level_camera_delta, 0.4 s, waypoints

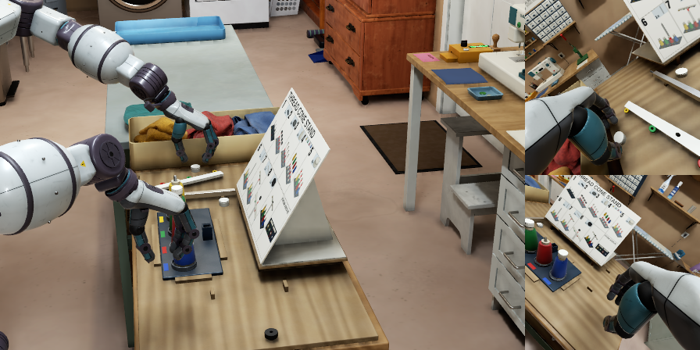R -211 790 1402, 0 100 0, 93 0 36, 33, tips 21 31 153, 33 84 154, 9 85 154. L -212 913 2168, 1 100 0, -99 1 -11, 39, tips 21 -28 153, 34 -87 154, 9 -88 155. Base. Camera 971, -1 41 91, 100 2 0

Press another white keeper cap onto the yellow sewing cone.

R500500500500500500499t500500500i500500500m500500500 L498513498500500500501t500500500i499500500m500500500 B500500500
